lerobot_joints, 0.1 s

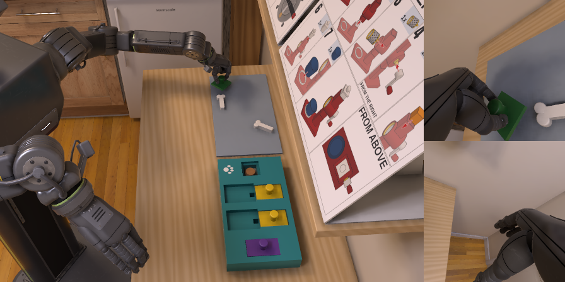R joints 140 40 -119 100 97 -68 56, 544 -164 414, 0 0 -100, 100 0 0, 81, tips 13 -10 103, 18 89 104, 3 90 105, -11 90 102, -24 88 86. L joints -38 49 44 100 34 -66 45, 305 650 54, 0 0 -100, -52 -85 0, 8, tips 13 -24 104, 13 -52 105, 5 -37 57, -8 -35 51, -18 -34 46. Torso joints 806. Base. Camera 857 -400 1093, -32 57 -76, 87 49 0
{"right_j1.pos": 140.2, "right_j2.pos": 39.9, "right_j3.pos": -119.1, "right_j4.pos": 100.0, "right_j5.pos": 96.9, "right_j6.pos": -68.2, "right_j7.pos": 56.2, "right_grip.pos": 100, "right_thumb_x.pos": 12.6, "right_thumb_y.pos": -10.4, "right_thumb_z.pos": 103.3, "right_index_x.pos": 17.7, "right_index_y.pos": 89.0, "right_index_z.pos": 104.3, "right_middle_x.pos": 3.3, "right_middle_y.pos": 89.6, "right_middle_z.pos": 105.3, "right_ring_x.pos": -10.5, "right_ring_y.pos": 89.9, "right_ring_z.pos": 102.2, "right_little_x.pos": -23.7, "right_little_y.pos": 87.8, "right_little_z.pos": 85.8, "left_j1.pos": -37.8, "left_j2.pos": 49.3, "left_j3.pos": 44.3, "left_j4.pos": 99.9, "left_j5.pos": 34.1, "left_j6.pos": -66.1, "left_j7.pos": 44.7, "left_grip.pos": 9, "left_thumb_x.pos": 12.8, "left_thumb_y.pos": -23.9, "left_thumb_z.pos": 104.2, "left_index_x.pos": 12.9, "left_index_y.pos": -51.5, "left_index_z.pos": 105.5, "left_middle_x.pos": 5.1, "left_middle_y.pos": -36.6, "left_middle_z.pos": 57.4, "left_ring_x.pos": -8.2, "left_ring_y.pos": -34.6, "left_ring_z.pos": 50.8, "left_little_x.pos": -18.0, "left_little_y.pos": -33.7, "left_little_z.pos": 46.0, "t1.pos": 805.5, "forward.pos": 0.0, "left.pos": 0.0, "turn_left.pos": 0.0}

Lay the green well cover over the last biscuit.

{"right_j1.pos": 140.1, "right_j2.pos": 39.9, "right_j3.pos": -119.2, "right_j4.pos": 100.0, "right_j5.pos": 96.8, "right_j6.pos": -68.2, "right_j7.pos": 56.2, "right_grip.pos": 100, "right_thumb_x.pos": 12.5, "right_thumb_y.pos": -10.3, "right_thumb_z.pos": 103.3, "right_index_x.pos": 17.8, "right_index_y.pos": 89.0, "right_index_z.pos": 104.3, "right_middle_x.pos": 3.3, "right_middle_y.pos": 89.6, "right_middle_z.pos": 105.3, "right_ring_x.pos": -10.6, "right_ring_y.pos": 89.9, "right_ring_z.pos": 102.2, "right_little_x.pos": -23.7, "right_little_y.pos": 87.8, "right_little_z.pos": 85.8, "left_j1.pos": -37.4, "left_j2.pos": 53.3, "left_j3.pos": 43.4, "left_j4.pos": 106.7, "left_j5.pos": 37.2, "left_j6.pos": -70.5, "left_j7.pos": 45.1, "left_grip.pos": 0, "left_thumb_x.pos": 13.8, "left_thumb_y.pos": -29.9, "left_thumb_z.pos": 103.2, "left_index_x.pos": 13.9, "left_index_y.pos": -46.5, "left_index_z.pos": 104.5, "left_middle_x.pos": 5.0, "left_middle_y.pos": -36.7, "left_middle_z.pos": 57.5, "left_ring_x.pos": -8.5, "left_ring_y.pos": -34.3, "left_ring_z.pos": 51.5, "left_little_x.pos": -17.8, "left_little_y.pos": -33.5, "left_little_z.pos": 46.7, "t1.pos": 806.0, "forward.pos": -0.1, "left.pos": 0.1, "turn_left.pos": 0.0}
